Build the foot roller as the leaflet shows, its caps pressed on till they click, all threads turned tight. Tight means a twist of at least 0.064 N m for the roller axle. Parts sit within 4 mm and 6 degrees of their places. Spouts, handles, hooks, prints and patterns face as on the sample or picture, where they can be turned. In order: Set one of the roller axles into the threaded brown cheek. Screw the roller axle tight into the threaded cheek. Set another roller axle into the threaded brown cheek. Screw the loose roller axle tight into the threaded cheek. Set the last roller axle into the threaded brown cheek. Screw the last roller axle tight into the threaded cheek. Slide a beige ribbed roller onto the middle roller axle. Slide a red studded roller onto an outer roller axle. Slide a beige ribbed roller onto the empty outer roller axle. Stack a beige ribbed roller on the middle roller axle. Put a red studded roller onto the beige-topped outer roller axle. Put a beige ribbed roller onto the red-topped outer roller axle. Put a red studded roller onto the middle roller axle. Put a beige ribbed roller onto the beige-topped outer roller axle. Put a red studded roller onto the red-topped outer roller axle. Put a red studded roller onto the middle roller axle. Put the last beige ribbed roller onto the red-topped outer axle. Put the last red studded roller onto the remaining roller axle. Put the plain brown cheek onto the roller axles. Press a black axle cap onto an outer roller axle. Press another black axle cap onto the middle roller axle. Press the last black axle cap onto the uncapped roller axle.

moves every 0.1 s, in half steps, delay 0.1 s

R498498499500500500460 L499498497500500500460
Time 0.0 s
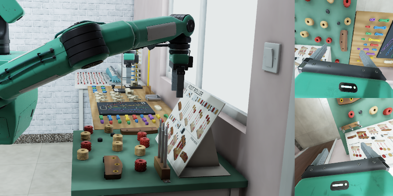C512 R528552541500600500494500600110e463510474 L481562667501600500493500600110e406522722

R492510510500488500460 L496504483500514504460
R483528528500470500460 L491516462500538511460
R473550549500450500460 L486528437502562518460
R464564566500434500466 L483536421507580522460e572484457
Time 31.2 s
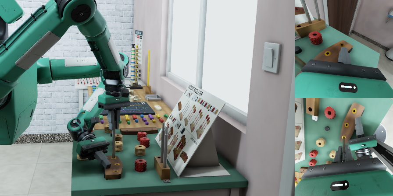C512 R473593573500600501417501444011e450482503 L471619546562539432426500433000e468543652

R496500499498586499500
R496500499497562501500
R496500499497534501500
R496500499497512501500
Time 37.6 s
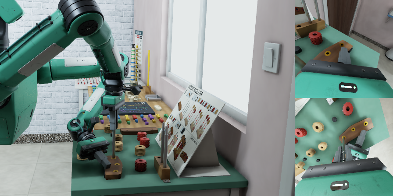C512 R473593573501600501470501405011e456490495 L471619546562539432426500433000e468543652

R498502499499556502500
R498502499500554500500
R498500499498534499500
hold
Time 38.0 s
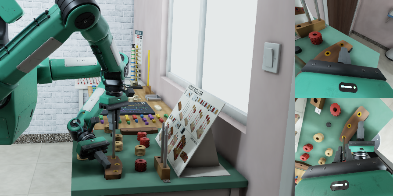C512 R473593573500600501435501424011e454486498 L471619546562539432426500433000e468543652

R499500497
hold
R499500497500502500500
R499500497500512500500
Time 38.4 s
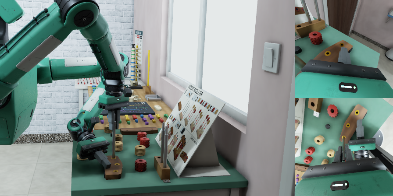C512 R473593573500600501431501427011e453486499 L471619546562539432426500433000e468543652

R499500497498520499500
R499500497498524499500
R498500499500526500500
R498500499499528502500
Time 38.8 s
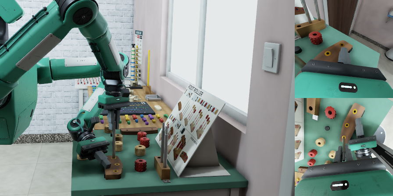C512 R473593573501600500423501436011e452484501 L471619546562539432426500433000e468543652

R499500497499524502500
R499500497500516500500
hold
hold
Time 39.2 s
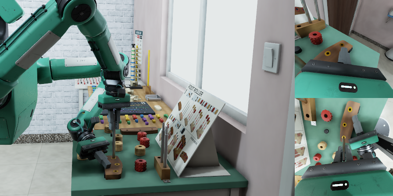C512 R473593573500600501414501449011e451483502 L471619546562539432426500433000e468543652

R496500499500500500519
hold
R498500499
hold
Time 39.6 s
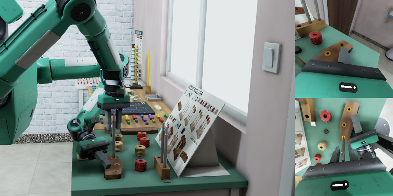C512 R473593573500600501414501450027e450483502 L471619546562539432426500433000e468543652

R500494500500496500500
R500470500499476502500
R501444498499454502500
R508424497500430500500e497504456
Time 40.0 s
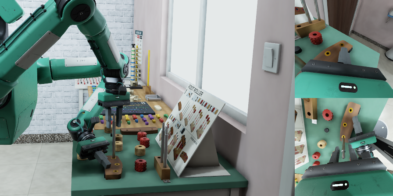C512 R473590573500600500420500440030e450483501 L471619546562539431426500433000e468543652

R516422491500416500500
R534444483500408500500
R552472475499406502500
R563490470499404502500
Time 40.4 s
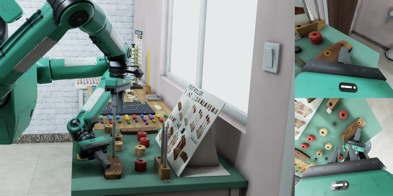C512 R478576571500600500468500405030e451485490 L471619546562539432426500433000e468543652

R565496469500404500500
R566498467500404500500e527554468
R566498467500404500500e525550473
R565498469502404501500e524550477
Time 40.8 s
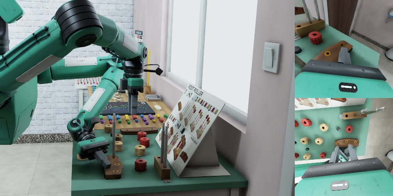C512 R492575564500600499536499407030e458497482 L471619546562539432426500433000e468543652

R565498469502404501500e522548481
R565498469500404500500e520546486
R565498469500406500500e518540492
R563498470500408500500
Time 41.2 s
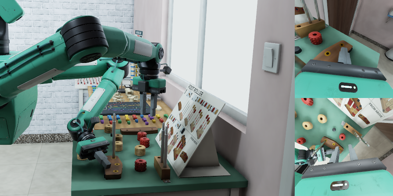C512 R506575558500600499587500451030e462507477 L471619546562539432426500433000e468543652

R558498471500414500500
R542498480500436500500
R528498487500460500500
R512498496500480500500
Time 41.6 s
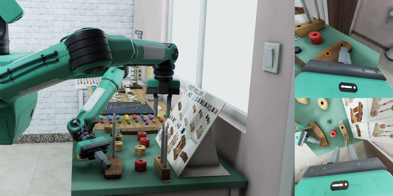C512 R516575553500600499600500498030e465514476 L471619546562539432426500433000e468543652

hold
hold
hold
hold
R497516501
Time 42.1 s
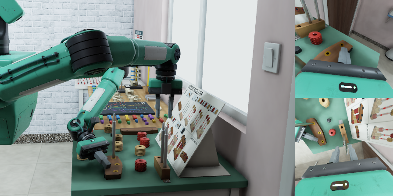C512 R518575552500600499600500507030e466515476 L471619546562539432426500433000e468543652

R499534502503500499500
R499554502
R499566502503500499500
R499566502e510526502
